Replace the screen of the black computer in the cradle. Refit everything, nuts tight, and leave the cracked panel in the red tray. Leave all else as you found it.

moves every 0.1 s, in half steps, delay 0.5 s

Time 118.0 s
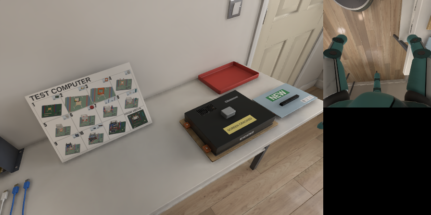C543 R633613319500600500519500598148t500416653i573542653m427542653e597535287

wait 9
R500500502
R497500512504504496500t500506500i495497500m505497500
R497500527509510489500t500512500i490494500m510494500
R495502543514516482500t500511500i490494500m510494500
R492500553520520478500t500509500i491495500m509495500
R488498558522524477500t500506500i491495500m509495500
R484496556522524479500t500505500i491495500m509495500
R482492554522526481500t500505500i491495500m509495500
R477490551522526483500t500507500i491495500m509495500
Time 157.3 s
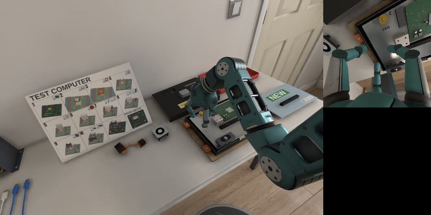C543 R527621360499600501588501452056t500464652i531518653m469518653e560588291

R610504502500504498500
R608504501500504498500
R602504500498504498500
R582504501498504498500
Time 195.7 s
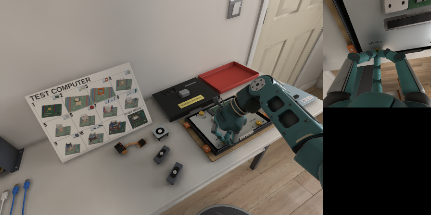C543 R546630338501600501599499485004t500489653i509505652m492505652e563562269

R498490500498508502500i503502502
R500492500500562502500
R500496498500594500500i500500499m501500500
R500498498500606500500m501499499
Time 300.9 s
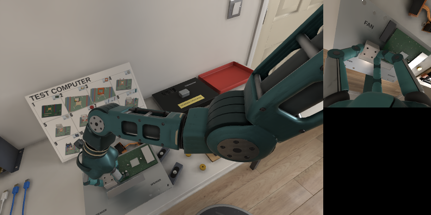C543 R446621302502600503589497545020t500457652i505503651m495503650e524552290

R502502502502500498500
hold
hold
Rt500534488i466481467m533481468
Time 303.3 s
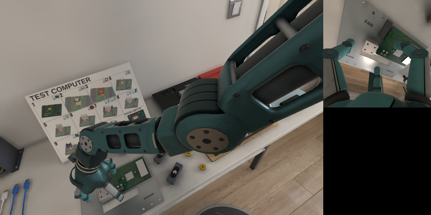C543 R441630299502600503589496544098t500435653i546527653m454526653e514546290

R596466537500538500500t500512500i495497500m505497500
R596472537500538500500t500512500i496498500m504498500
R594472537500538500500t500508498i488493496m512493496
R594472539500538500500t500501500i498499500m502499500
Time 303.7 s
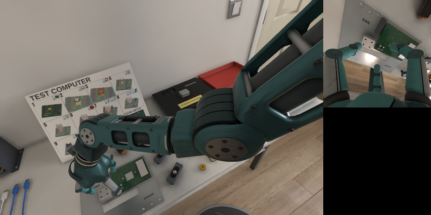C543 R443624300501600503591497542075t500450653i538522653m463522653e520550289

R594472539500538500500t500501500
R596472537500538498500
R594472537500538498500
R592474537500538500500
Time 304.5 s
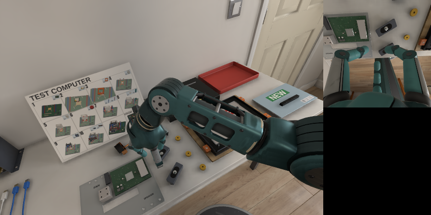C543 R484609316501600502599499486046t500468652i527515653m473515653e556562282

R594472539500538500500
R594472537500538498500
R592472537500536498500
R592472539500536500500
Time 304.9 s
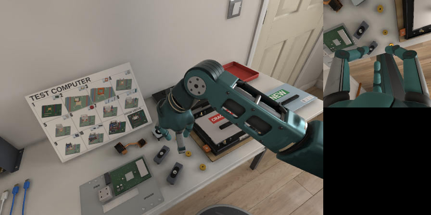C543 R504603324501600501591499459046t500469652i527515653m473515653e567562275

R594472539500538500500
R592472539500538498500
R592472539500536498500
R577478533500530498500
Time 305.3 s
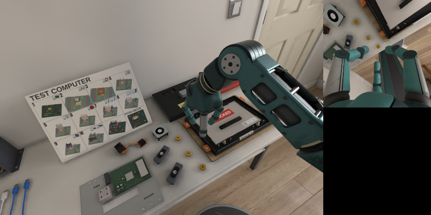C543 R524597332500600500576500435046t500469652i527516653m473515653e570561268

R556484525500522498500
R530490515500512498500
R511496506
hold
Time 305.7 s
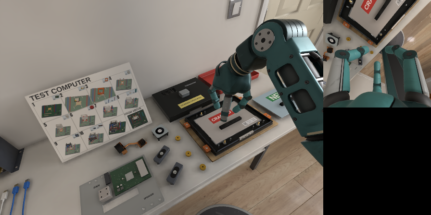C543 R543591339500600500556500417046t500469652i527516653m473515653e566561266

hold
hold
B508500500
B522500500
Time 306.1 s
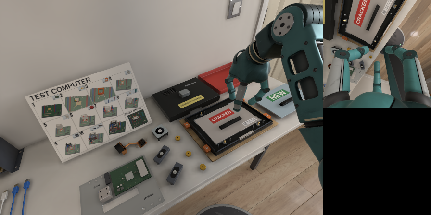C543 R553588343500600500544500410046t500469652i527516653m473515653e563562269

B536500500
B541500500
B536500500
B520500500
hold
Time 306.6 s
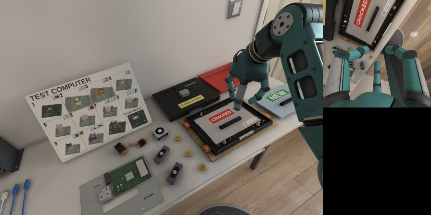C543 R553588345501600501544500410046t500469652i527516653m473515653e564562270

hold
hold
hold
hold
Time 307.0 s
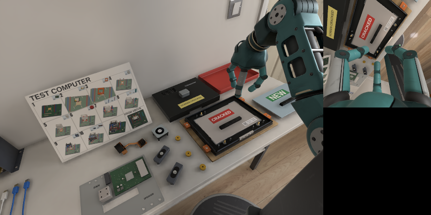C543 R559589360500600500544500410046t500469652i527516653m473516653e569562284

hold
hold
hold
hold
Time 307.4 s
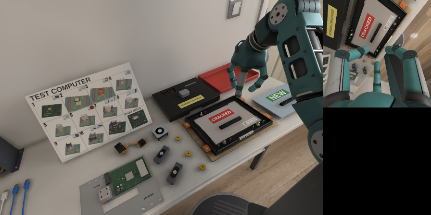C543 R559588358501600501544501410046t500469652i527516653m473516653e570562286

hold
hold
R501510504e500508500
R502522502e500522500
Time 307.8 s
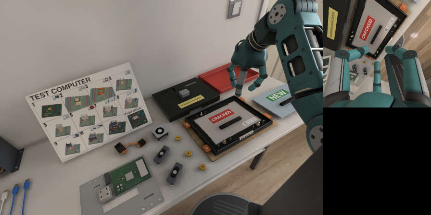C543 R560588361500600500544500410046t500469652i527516653m473516653e570562286

R500534498e500534502
R498542498e500542500
R498552500e501544496
R500552500e501544496
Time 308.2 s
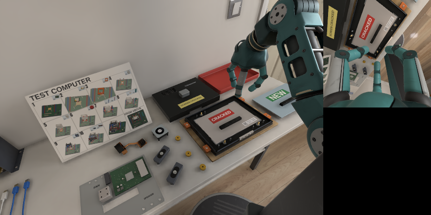C543 R559588360500600500544500410046t500469652i527516653m473516653e570562286

R502550500e501544496
R502544500e500544500
R500544500e500544500
R498542500e500542500
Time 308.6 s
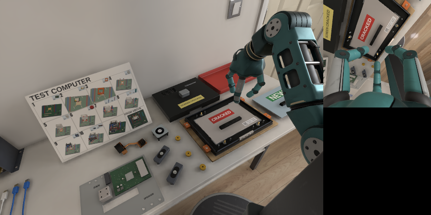C543 R559595360500600500544500410046t500469652i527516653m473516653e570568286

R500542500e500542500
R500542500e500542500
R500540500e500542502
R500540500e500542500
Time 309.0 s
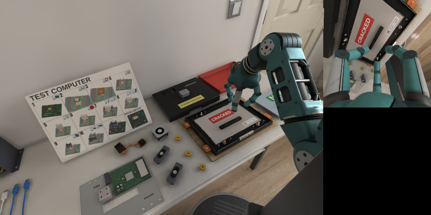C543 R559606360500600500544500410046t500469652i527516653m473516653e570577285

R500540500e500542502
R500542500e500542500
R500540500e500542502
R500534500e499542504
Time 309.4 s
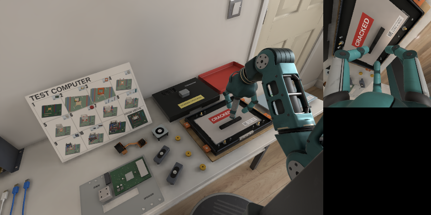C543 R559616360500600500544500410046t500469652i527516653m473516653e570586285

R500522500e500536508
hold
hold
hold
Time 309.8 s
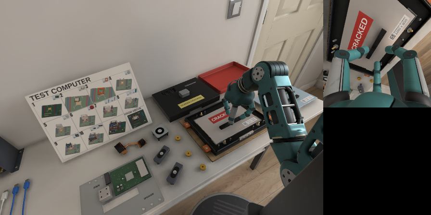C543 R559624360500600500544500410046t500469652i527516653m473516653e570595285

hold
hold
R502510500t500503500i497498500m503498500
R502520500t500504500i495497500m505497500
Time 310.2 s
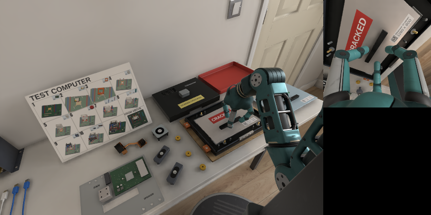C543 R559628360500600500544500410046t500469652i527516653m473516653e570602286

R502522500t500504500
R500520500t500504500i495497500m505497500
R500512500t500504500i495497500m505497500
Rt500504500i495497500m505497500
Rt500504501i495497500m505497500
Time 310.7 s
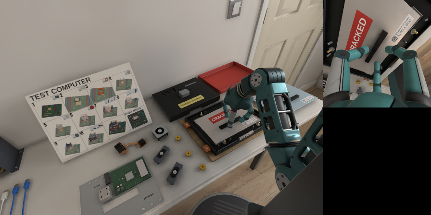C543 R559629360500600500544500410045t500469652i526515653m474515653e570602286

Rt500505500i495497499m505497499
Rt500499500i495497500m505497500
Ri495497500m505497500
R500502498i496497500m504498500
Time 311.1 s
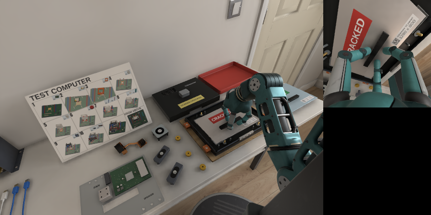C543 R560633360500600500544500410032t500475652i520512653m480512653e570602284

Ri495497500m505497500
Ri495497500m505497500
Ri495497500m505497500
Ri495497500m505497500
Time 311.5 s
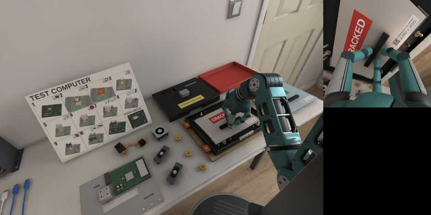C543 R560633360500600500544500410021t500477653i514508652m486508652e570602284

Rt500508497i491495494m509495494
Rt500522489i475486479m525486479
Rt500533480i464479462m536479462
Rt500534478i463478459m537478459
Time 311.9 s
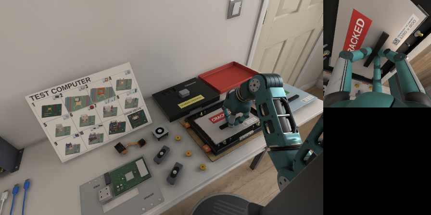C543 R560633360500600500544500410014t500475653i509505653m491505653e570602283

hold
hold
hold
Rt500533480
